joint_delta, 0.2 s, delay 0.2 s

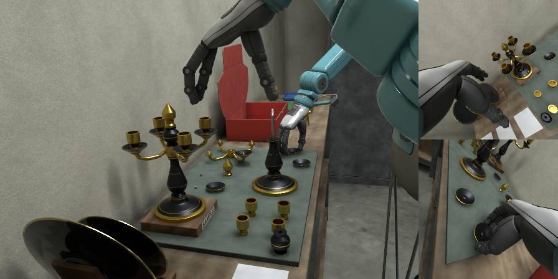R joints 79 72 -110 116 63 -23 5, 398 -262 26, 0 0 -100, 65 76 0, 45, tips 15 15 124, 21 75 125, 4 74 125. L joints 61 67 -27 135 69 -100 52, 417 298 312, 0 0 -100, -100 0 0, 96, tips 15 12 123, 21 -106 124, 4 -106 125. Torso joints 318. Camera 268 810 408, 34 -89 -30, -94 -33 -8

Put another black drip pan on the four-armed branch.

R538488507482583476444485t501507499i499495500m500499499 L500500500499500500499500
